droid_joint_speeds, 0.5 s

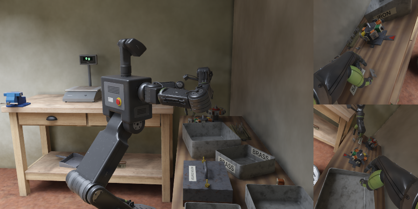R joints 89 95 -66 132 101 -71 10, 340 -311 214, -2 0 -100, 87 50 -1, 13, tips 15 27 124, 15 67 126, 7 43 74, -10 40 66, -21 39 60. L joints 77 14 -75 60 99 -66 -46, 567 -16 66, 0 0 -100, -9 100 0, 26, tips 15 -19 124, 15 -75 126, 6 -43 74, -10 -40 66, -22 -39 59. Torso joints 373. Base. Camera -909 -1302 562, 65 73 -21, 74 -67 -2

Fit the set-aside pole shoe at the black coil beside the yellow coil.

[0.00, 0.00, 0.00, 0.00, 0.00, 0.00, 0.00, 0.86, 0.000, 0.000, 0.000, 0.000, 0.000, 0.000, 0.000, 0.000, 0.000, 0.000, 0.000, 0.000, 0.000, 0.000, 0.000, -0.04, -0.01, 0.00, -0.02, -0.02, 0.03, -0.01, 0.74, 0.000, 0.000, 0.000, 0.000, 0.000, 0.000, 0.000, 0.000, 0.000, 0.000, 0.000, 0.000, 0.000, 0.000, 0.000, 0.000, 0.000, 0.000, 0.000]
